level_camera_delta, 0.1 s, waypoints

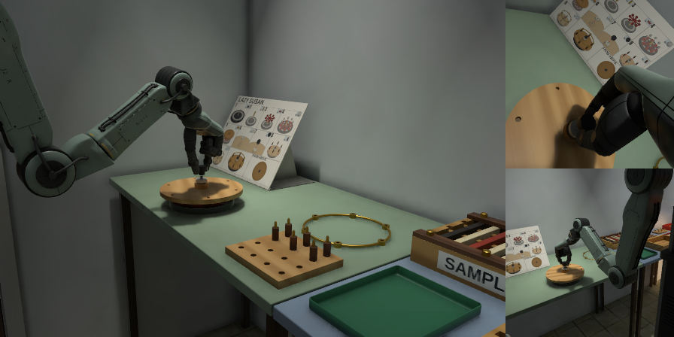R -139 270 1156, 0 100 0, 52 0 85, 14, tips 19 32 148, 21 77 150, 8 53 76, -13 51 68. Base. Camera 380, 0 23 97, 100 -1 0

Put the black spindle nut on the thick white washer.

R500505500500500500486t501511497i501490497m500500500r500500501 B500500500
